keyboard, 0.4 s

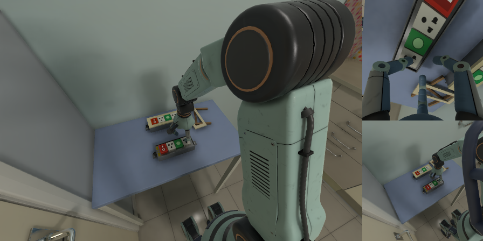R 12 569 405, 0 100 1, -34 -1 94, 49, tips 0 -32 145, 29 16 147, -29 16 147. Base. Camera 631, 0 75 66, 100 0 0

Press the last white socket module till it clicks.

> d1 f7 l1 z2 thumb 0 -1 1
